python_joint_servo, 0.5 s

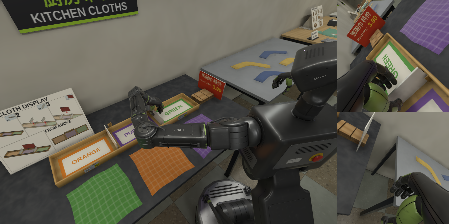R joints 102 79 -81 132 -100 76 -136, 397 -269 204, 0 1 -100, 98 19 0, 51, tips 14 14 124, 21 80 125, 4 80 125, -12 81 122, -27 83 110. L joints 57 76 -55 74 119 -75 -81, 464 464 74, 12 1 -99, -35 93 -4, 30, tips 15 -24 124, 21 -69 125, 4 -69 125, -13 -69 122, -28 -71 109. Torso joints 351. Base. Camera -306 500 764, 74 -11 -66, -16 -99 -2
right.servo_j([1.773, 1.383, -1.422, 2.302, -1.740, 1.320, -2.376])
right.gripper.move(0.051)
right.move_thumb(0.014, 0.014, 0.124)
right.move_index(0.021, 0.080, 0.125)
right.move_middle(0.004, 0.080, 0.125)
right.move_ring(-0.012, 0.081, 0.122)
right.move_little(-0.027, 0.083, 0.110)
left.servo_j([0.989, 1.319, -0.955, 1.286, 2.071, -1.305, -1.411])
left.gripper.move(0.030)
left.move_thumb(0.015, -0.024, 0.124)
left.move_index(0.021, -0.069, 0.125)
left.move_middle(0.004, -0.069, 0.125)
left.move_ring(-0.013, -0.069, 0.122)
left.move_little(-0.028, -0.071, 0.109)
torso.move(0.351)
base.move(0.000, 0.000, 0.000)

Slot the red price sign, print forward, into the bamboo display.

right.move_thumb(0.015, 0.014, 0.124)
right.move_index(0.021, 0.081, 0.125)
right.move_middle(0.004, 0.081, 0.125)
left.servo_j([1.112, 1.220, -0.925, 1.443, 1.901, -1.291, -1.109])
left.move_little(-0.027, -0.071, 0.110)
